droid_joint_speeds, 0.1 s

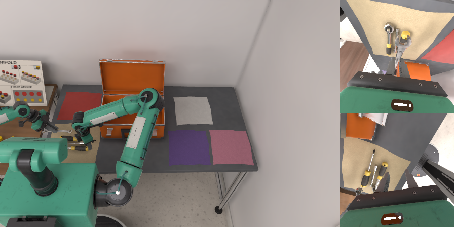R joints 115 19 -115 122 -77 65 -31, 421 -26 135, 0 0 -100, -82 -57 0, 44. L joints 85 59 -89 115 109 -60 138, 516 170 134, -2 -58 -82, 100 -2 -1, 13. Torso joints 640. Base. Camera -331 -364 1329, 64 -8 -77, -3 -100 8

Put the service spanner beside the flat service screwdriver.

[0.00, -0.01, 0.00, 0.00, 0.00, 0.00, 0.00, 0.60, -0.15, -0.25, -0.10, 0.04, -0.32, 0.25, 0.28, 1.00, 0.000, 0.000, 0.000, 0.00]
